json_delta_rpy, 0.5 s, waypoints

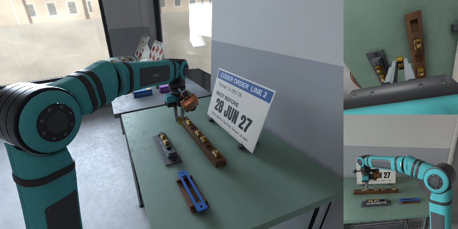R 488 494 88, 0 1 -100, 99 12 0, 17. Camera 316 -305 524, 15 88 -45, 98 -21 -7

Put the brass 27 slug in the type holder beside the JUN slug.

{"arm": {"position": {"x": -69.8, "y": -122.1, "z": -6.1}, "rotation": {"roll": -0.3, "pitch": 0.1, "yaw": 0.0}, "grip": 0.00}}
